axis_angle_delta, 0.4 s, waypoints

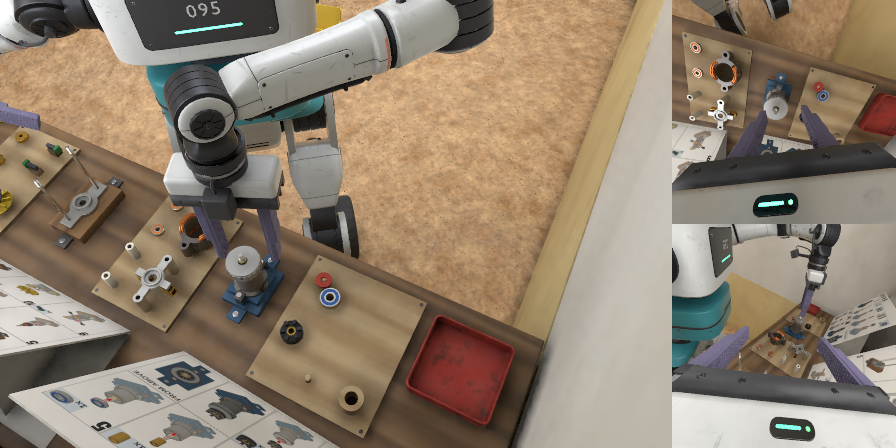R 304 -285 223, 20 91 -36, 98 -17 11, 128. L 453 16 131, 9 0 -100, 23 97 2, 63. Camera 842 119 788, -53 3 -85, 14 99 -6

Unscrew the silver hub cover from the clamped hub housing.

right position: 0.0 0.0 0.0
left position: -0.2 -1.5 -2.8; rotation: 0.05 0.14 -0.99 35.6
